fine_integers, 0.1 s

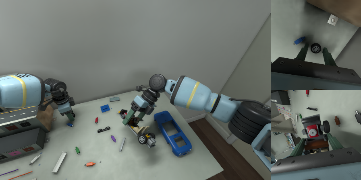R 475 19 108, -42 57 -71, 47 -54 -70, 75. L 577 360 16, 0 0 -100, 89 47 0, 49. Base. Head 0 42. Camera 170 0 574, 74 0 -67, 0 -100 0
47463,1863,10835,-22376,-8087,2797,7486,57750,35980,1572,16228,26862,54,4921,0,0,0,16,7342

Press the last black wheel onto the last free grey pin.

47451,1852,10898,-22376,-8073,2831,6492,57735,35988,1589,16219,26864,55,921,-7,1,0,11,7341
